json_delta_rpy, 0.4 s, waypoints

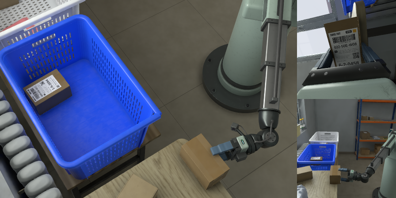R 195 880 793, 86 51 0, 0 0 -100, 86. Camera 352 1481 2202, 7 -48 -87, -98 -19 3

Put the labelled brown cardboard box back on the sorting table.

{"arm": {"position": {"x": 0.1, "y": 0.0, "z": 0.1}, "rotation": {"roll": -0.1, "pitch": 0.1, "yaw": 0.0}, "grip": 1.00}}
